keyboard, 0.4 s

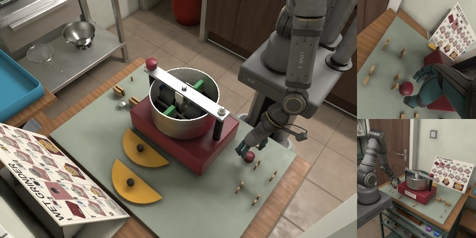R 230 771 440, 10 99 4, -94 11 -34, 45, tips 12 11 104, 20 68 105, 5 68 106. Base. Camera 828, 0 81 59, 100 0 0

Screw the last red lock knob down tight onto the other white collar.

> f1
